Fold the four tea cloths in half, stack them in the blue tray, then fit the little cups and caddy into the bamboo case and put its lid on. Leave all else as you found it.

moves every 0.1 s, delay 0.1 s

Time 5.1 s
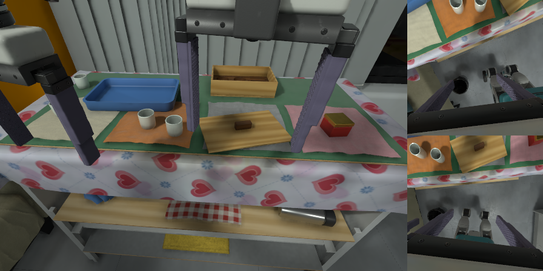C539 R516544300500600500595500469128e578490259 L445555306500600500595500469128e383497264 E518539

hold
R500497500 L500498500
R500491500e500491500 L500491500e500491500
R500483500e500482500 L500483500e500482500
R500477500e500478500 L500477500e500478500
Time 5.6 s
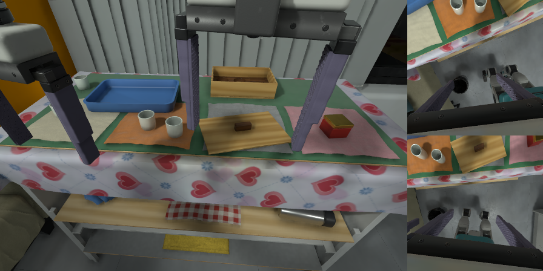C539 R516543300500600500595500469128e578491259 L445554306500600500595500469128e384498263 E518539

R500474500e499478499 L500474500e501477499
R500476500e499479499 L500476500e501478499
R500480500e500480500 L500480500e500480500
R500482500e500480500 L500481500e500481500
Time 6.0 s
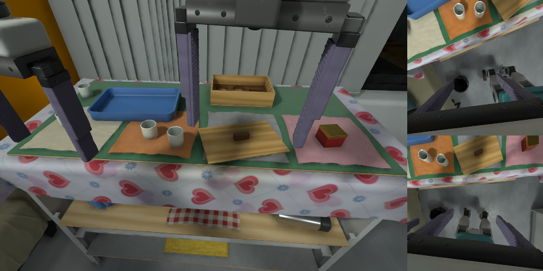C539 R517542300500600500595500469128e578490259 L445553306500600500595500469128e384497263 E518539

R500483500e501481501 L500483500e499482500
R500488500e502483501 L500488500e498484501
R500495500 L500495500
hold
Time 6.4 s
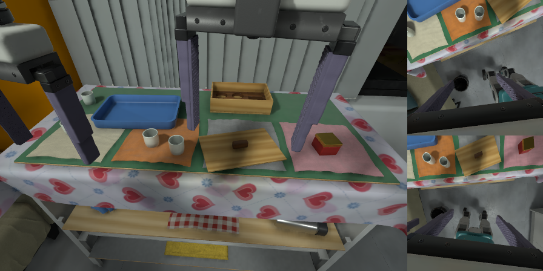C539 R517544300500600500595500469128e578490259 L445555306500600500595500469128e384498264 E518539

hold
hold
hold
B502500502
B512500514
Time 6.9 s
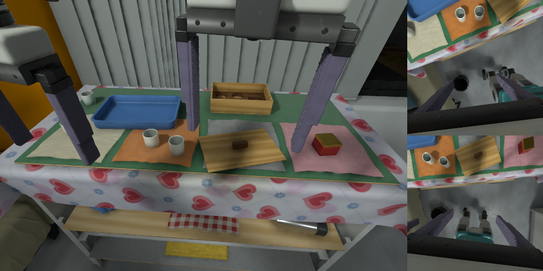C539 R517543300500600500595500469128e578490259 L445555306500600500595500469128e383497264 E518539

B527501531
R499501503 B541502547
R499502504 L499502503 B549502556
B550502556
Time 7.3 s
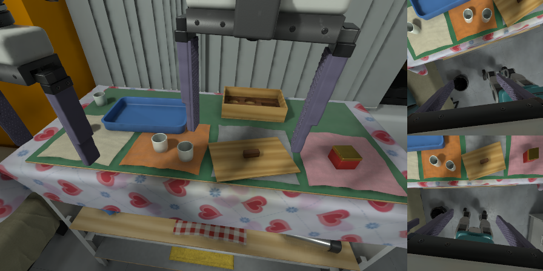C539 R516543300500600500595500469128e578490260 L445555306500600501595500469128e383497264 E518539

B543502548
B529501534
B512501515
L501498497 B501500503
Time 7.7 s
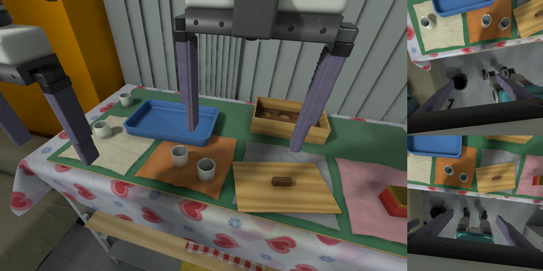C540 R516544300500600499595500469128e578490259 L445555305500600500595500469128e383497263 E518539

R501498497 B499500500
B501500502
B504500503
L499501502 B505500505
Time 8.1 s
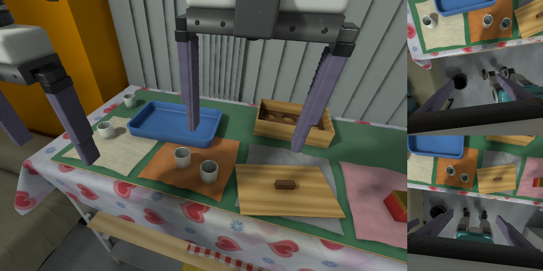C539 R517543300500600500595500469128e578490260 L445555306500600500595500469128e383497264 E518539

R500500499 B506500506
B506500507
L500500500 B507500508
B508500509
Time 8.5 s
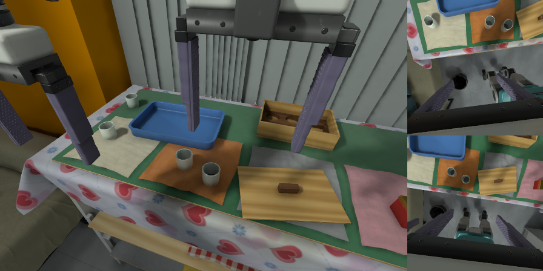C539 R517543300500600500595500469128e578490259 L445555306500600500595500469128e383497264 E518539

B509500510
B509500511
B509500511
B510500511
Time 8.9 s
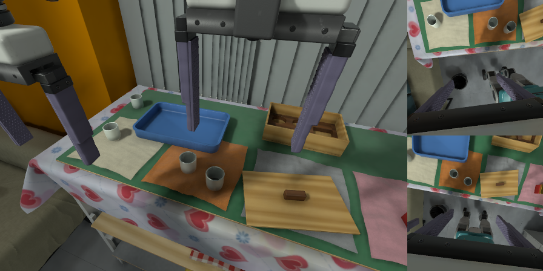C539 R517543300500600500595500469128e578490259 L445555306500600500595500469128e383497264 E518539

B510500511
B511500512
B511500512
B510500512
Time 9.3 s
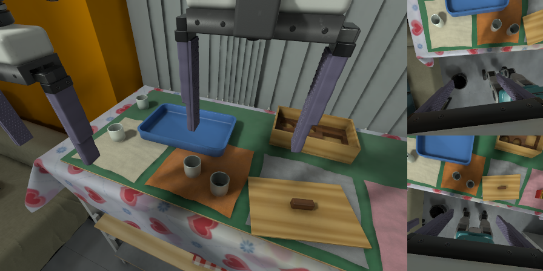C539 R517543300500600500595500469128e578490259 L445555306500600500595500469128e383497264 E518539

B510501512
B510501512
B510500511
B510500511
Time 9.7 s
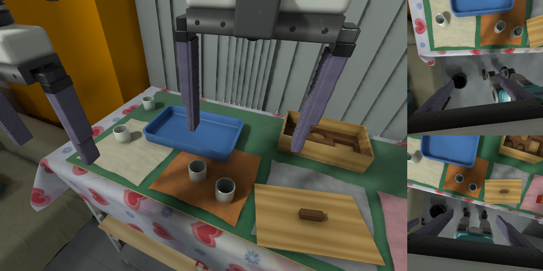C539 R517543300500600500595500469128e578490260 L445555306500600500595500469128e384497264 E518539

B509500511
B508500510
B508500509
B507500508
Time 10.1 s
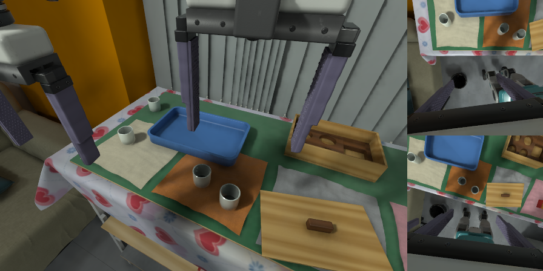C539 R517543300500600500595500469128e578490259 L445555306500600500595500469128e383497264 E518539

B506500507
B505500506
B505500505
B504500504
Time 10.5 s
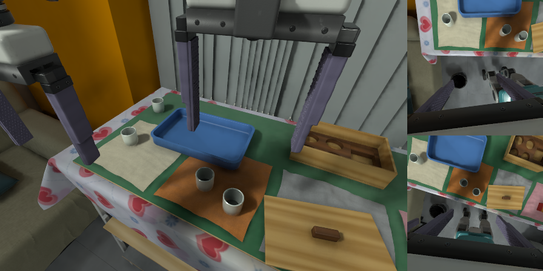C539 R517543300500600500595500469128e578490260 L445555306500600500595500469128e383497264 E518539

B503500503
hold
hold
hold
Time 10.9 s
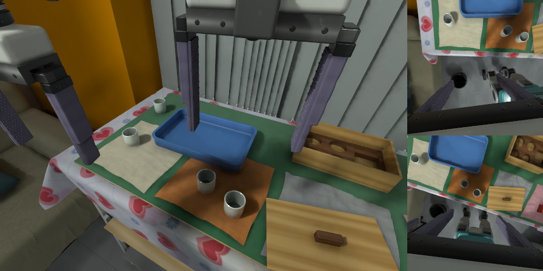C539 R517543300500600500595500469128e578490259 L445555306500600500595500469128e383497264 E518539

B501500501
hold
B501500502
B501500502
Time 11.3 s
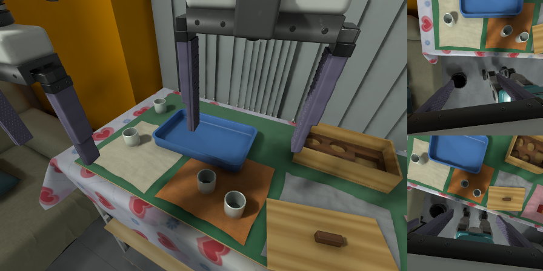C539 R517543300500600500595500469128e578490259 L445555306500600500595500469128e383497264 E518539

B502500502
B503500503
B503500503
B503500503
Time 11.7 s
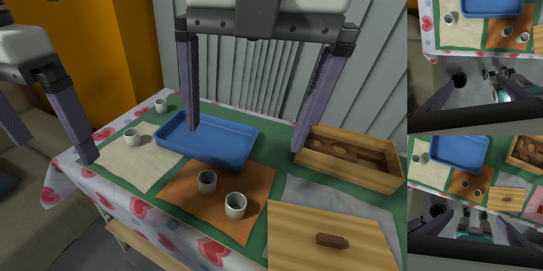C539 R517543300500600500595500469128e578490259 L445555306500600500595500469128e383497264 E518539

B503500504
B503500504
B504500504
B504500505
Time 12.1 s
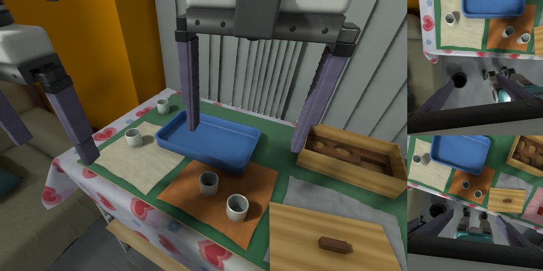C539 R517543300500600500595500469128e578490259 L445555306500600500595500469128e383497264 E518539

B504500505
B505500505
B505500505
B505500506
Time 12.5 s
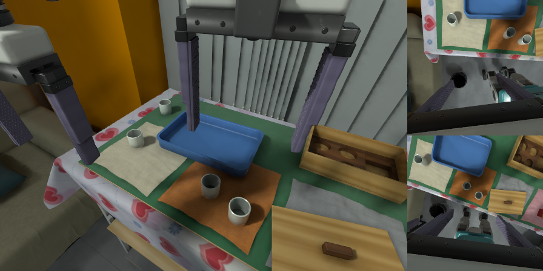C539 R517543300500600500595500469128e578490259 L445555306500600500595500469128e384497264 E518539

B505500506
B505500506
B505500506
B505500506
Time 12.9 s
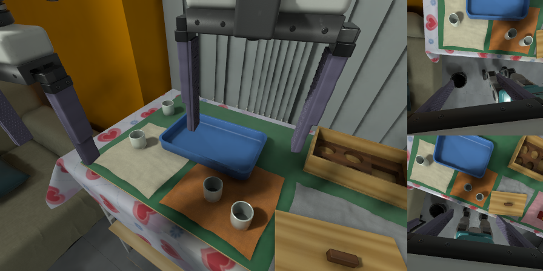C539 R517543300500600500595500469128e578490259 L445555306500600500595500469128e383497264 E518539

B506500506
B506500506
B506500506
B505500506
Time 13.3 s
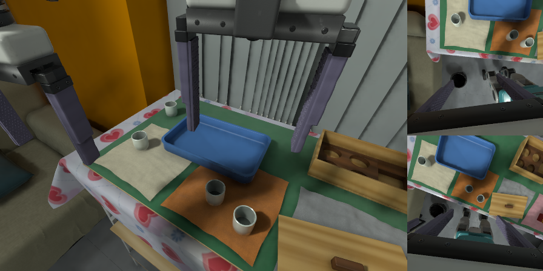C539 R517543300500600500595500469128e578490259 L445555306500600500595500469128e383497264 E518539

B505500506
B505500506
B505500506
B505500506
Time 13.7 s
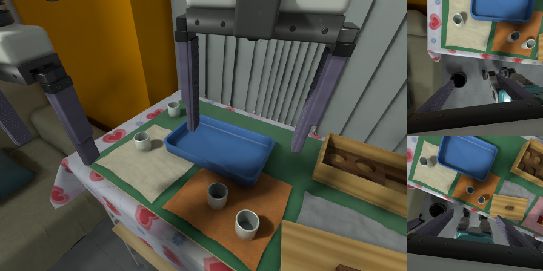C539 R517543300500600500595500469128e578490259 L445555306500600500595500469128e383497264 E518539

B505500506
B505500506
B505500505
B505500505
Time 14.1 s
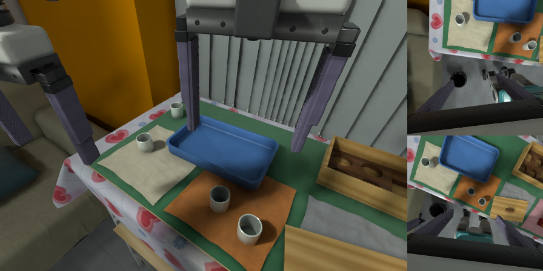C539 R517543300500600500595500469128e578490259 L445555306500600500595500469128e383497264 E518539

B504500505
B498500497
B490502488
B488503486
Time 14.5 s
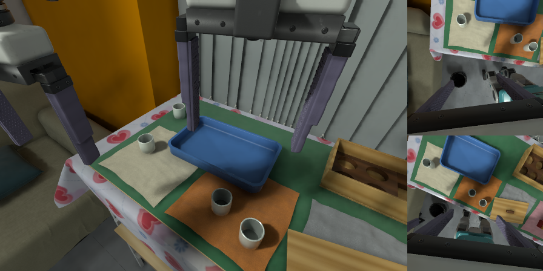C539 R517544300500600500595500469128e578490259 L445555306500600500595500469128e383497263 E518539

hold
hold
hold
hold
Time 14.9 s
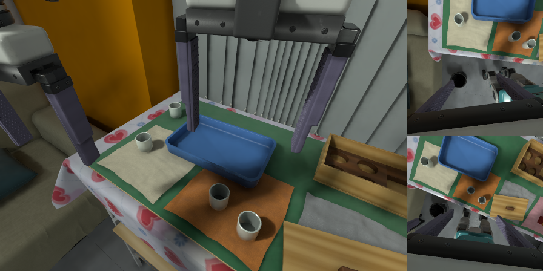C539 R517543300500600500595500469128e578490259 L445555306500600500595500469128e384497264 E518539

hold
hold
hold
hold
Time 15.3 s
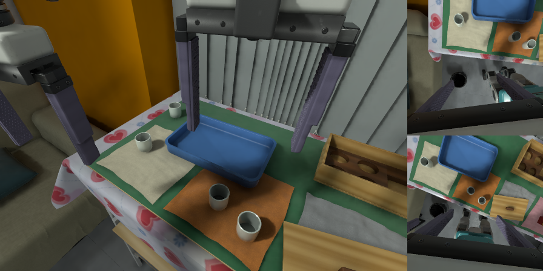C539 R517543300500600500595500469128e578490259 L445555306500600500595500469128e384497264 E518539

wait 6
E499500
E486507
E459519
E427533
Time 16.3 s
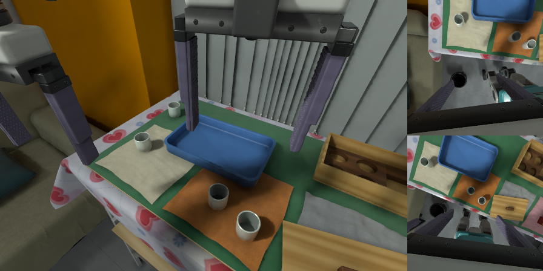C540 R516543300500600500595500470128e578490260 L444555305500600500595500470128e383497262 E517540

E405543
E402545
E420537
hold
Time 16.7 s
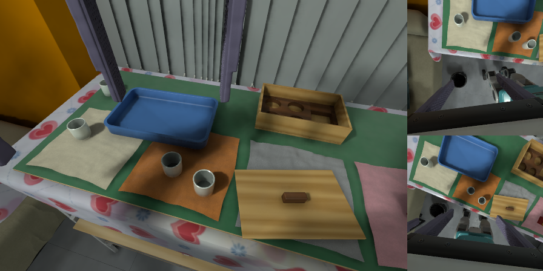C549 R489540302500600500600500505128e561486286 L420551281500600500600500505128e378493220 E497549

hold
hold
hold
hold
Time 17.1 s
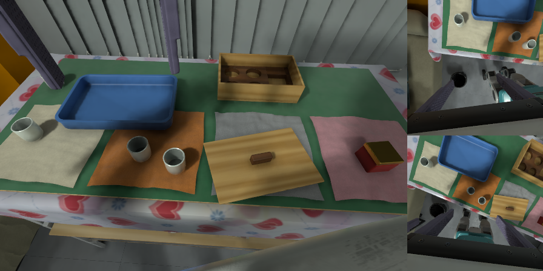C553 R477538300500600500598500521128e551484296 L412549268500600500598500521128e381491200 E488553

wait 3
L502500500500499499500
L505501501500498496500
L510502501500496493500
L515503502501494490500e498504497
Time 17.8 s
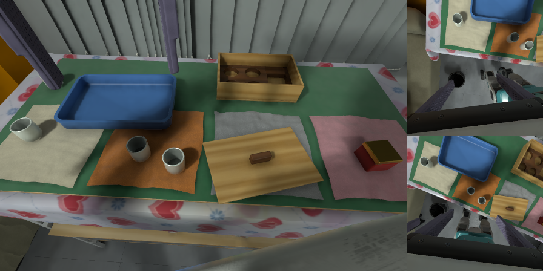C553 R477538300500600500598500522128e550484296 L414549268504600500597496524128e380492200 E488553

L520503503501492487500e498504495
L525501504500490483500e497507495
L528498507500487480500e495511495
L531494510499485477500e494512495
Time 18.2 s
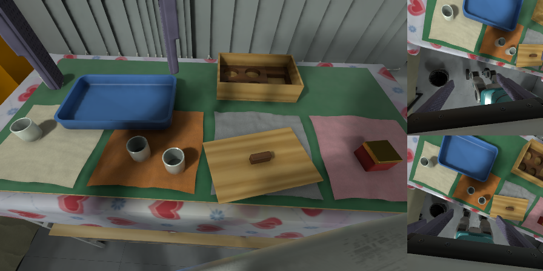C553 R477538300500600500598500522128e551484296 L424550270526597503590475537128e379494199 E488553

L534489512498483473500e494513495
L534482516497480470500e494515494
L532475520495478468500e493517494
L528469525493476465500e493519495
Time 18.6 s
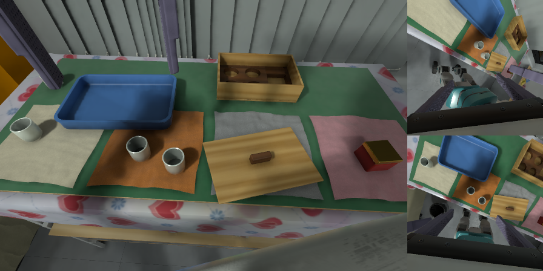C553 R477538300500600500598500522128e551484296 L440543277565574514552443563128e376502196 E488553

L522463530490475462500e492522496
L512457535487474460500e492523497
L499455540484473457500e493523497
L486456545481473454500e493525498
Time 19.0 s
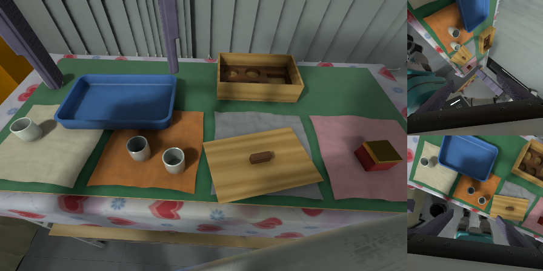C553 R477538300500600500598500522128e551484296 L446527290587537532494443582128e374508195 E488553

L472461549478474452500e493526500
L459471552474475451500e494526502
L448486554471476449500e495526504
L440504554468478447500e495527505
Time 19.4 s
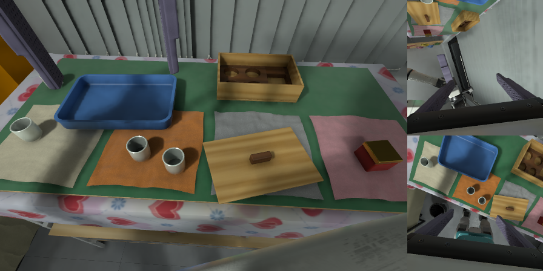C553 R477538300500600500598500521128e551484296 L431512312578491562438502578128e371519195 E488553

L437525552465479446500e495527507
L439547549462481445500
L446568544460483444500
L456586537457483443500
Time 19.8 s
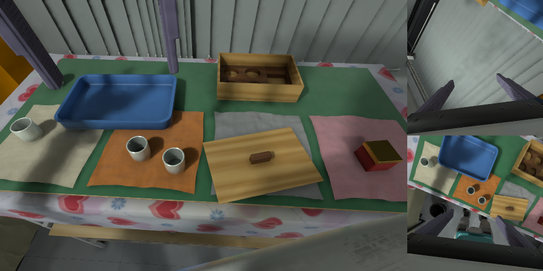C553 R477538300500600500598500522128e551484296 L405527334541484590459585534128e369531198 E488553

L471592528456484445500e498522517
L487585518459486452500e499515520
L495568510463487460500e499508520
L498551503468487469500e500506519
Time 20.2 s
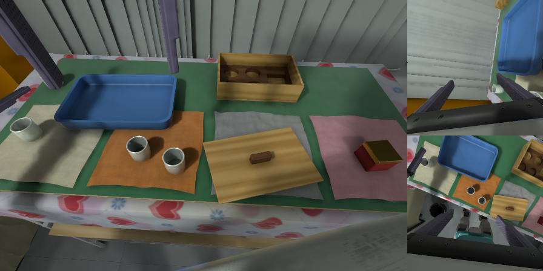C553 R477538300500600500598500522128e551484296 L394567345519527594540586468128e369541207 E488553

L498534500473488476500e500502518
L498525497476488480500e500498518
L498517495478487483500e500495517
L498514492479487485500e500493515
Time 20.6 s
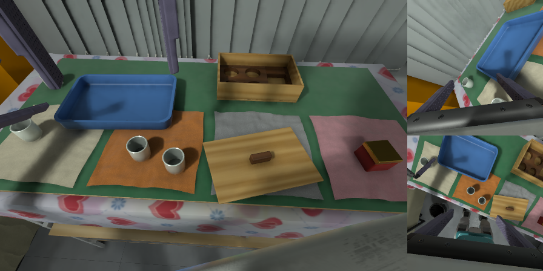C553 R477538300500600500598500522128e551484296 L394579344517552584569555453128e368541213 E488553

L499511490480487487500e500491514
L499508487481487489500e500490513
L498505486481487491500e500489512
L497502485482487492500e501489513
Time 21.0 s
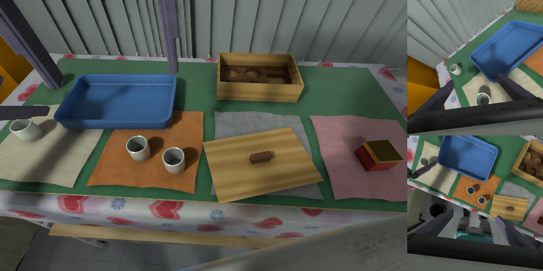C553 R477538300500600500598500522128e551484296 L393583339513572568586526456128e369537219 E488553

L497499484484487493500e501489511
Re501499500 L497498483485487495500e501488509
L496497483487488496500e502488508
L496495484488489497500e502488507
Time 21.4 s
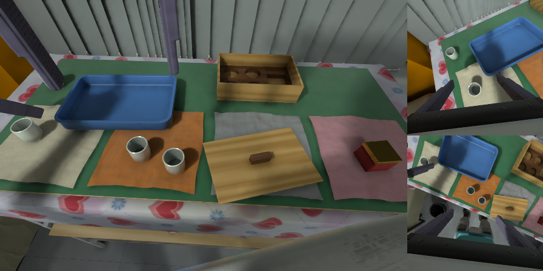C553 R477538300500600500598500522128e551484296 L392583332509585552595508471128e369533224 E488553

L495494484489490498500e502488507
L496494485490491499500e502490506
L496494487492492499500e501493503
L496495488493493500500e501494503
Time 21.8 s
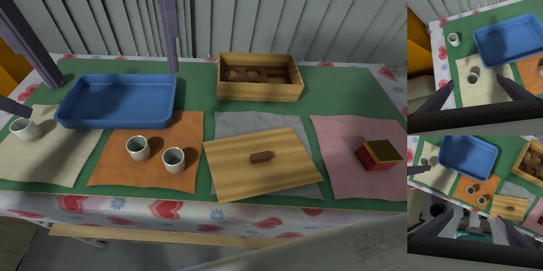C553 R477537300500600500598500522128e551484296 L390579325505592539599501485128e370527226 E488553

L497496490494494500500e501493502
L498496493496495500500e501494502
L498497495497497500500
hold
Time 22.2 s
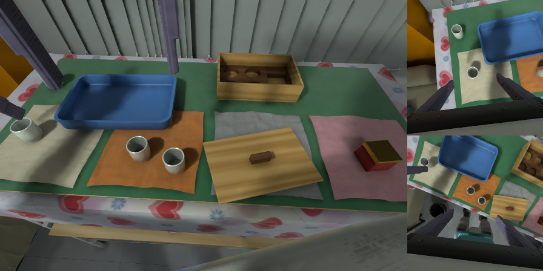C553 R477538299500600500598500522128e551484296 L389578321502595532600500494128e370525227 E488553

hold
R500501500 L500500500500500500497
R499504501500499500500 L500501500
R498509503500498500496 L500504501500499500496
R495517505500497500500 L499508502500500500496
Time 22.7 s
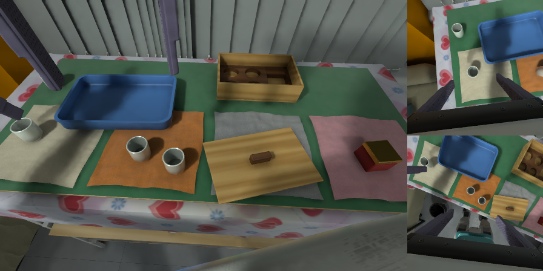C553 R477539300500600500598500522128e551484296 L389578321502595532600500494125e370525228 E488553

R493525508500495500500 L498511503500500500500
R492532510500494500500 L497513504500500500496
R491536511500493500496 L497514504
R490536511500492500500 L498515504500500500496
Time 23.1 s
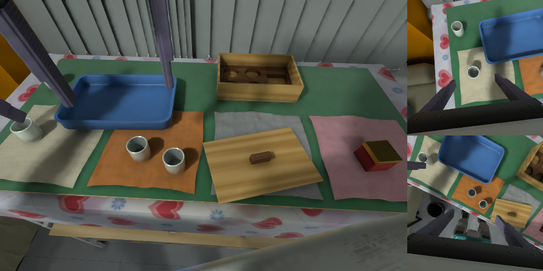C553 R474549303500600500596500529124e549490300 L388582322502595531600500495117e370526228 E488553

R490536512500493500496e492518508 L498515505
R490537512500493501500e492517507 L498516505500500500496
R490537512501493501496 L498515505
R490536511501493500500 L499515505500499500496
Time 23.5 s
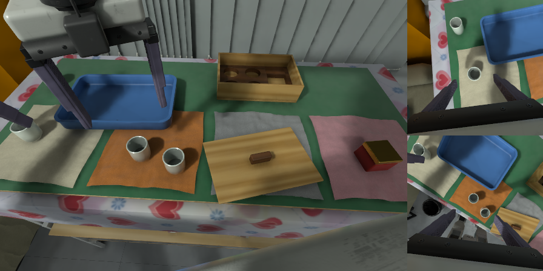C553 R470565308500600499592500540116e545498304 L387589324502595531600500495109e371528230 E488553

R491537510500493500496 L499515505
R492538510500493500500 L500515504500500500496
R494538508500494500496e492519504 L500515504
R496536505e494516503 L500514505500500500496
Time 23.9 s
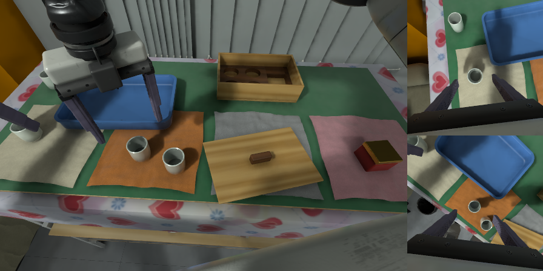C553 R465584313501600500586500551104e539510307 L387597326502595531600500495101e371530232 E488553

R498534502501499501496e497516504 L500513505
R499530501e498513503 L501511504501500500496
R500525500500500500496 L500510503
R500520500 L500508502500500500496
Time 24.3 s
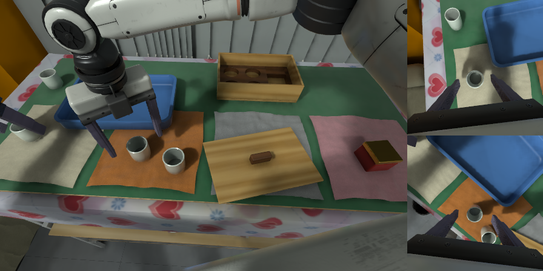C553 R464597314500600500585500552100e538515308 L387602328502595531600500495093e371531234 E488553

R500516500500500500496 L500506502
R500511500 L500504501500500500496
R500506500500500501496 L500502501
L500501500500500500496
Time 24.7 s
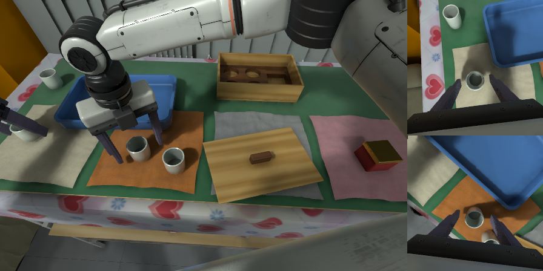C553 R464605314500600500585500552092e537519308 L387605329502595531600500495085e372532235 E488553

R500500500500500500496
L500500500500500500497
R500500500500500500496
L500500500500500500496
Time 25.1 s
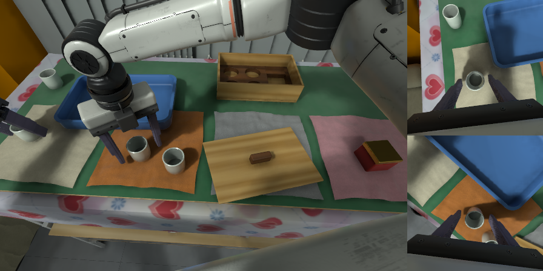C553 R464605314500600500585500552084e537519309 L387605329502595531600500495078e372532235 E488553

R500500500500500500496
L500500500500500500496
R500500500500500500496
L500500500500500500496
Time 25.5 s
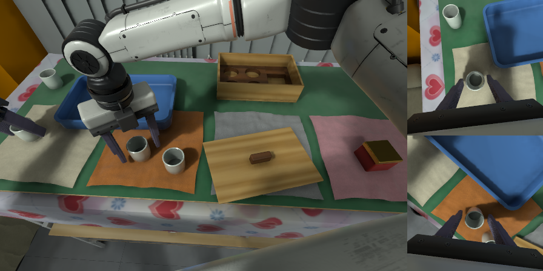C553 R464605314500600500585500552076e537519309 L387605329502595531600500495070e372532235 E488553

R500500500500500500496
L500500500500500500496
R500500500500500500496
L500500500500500500496
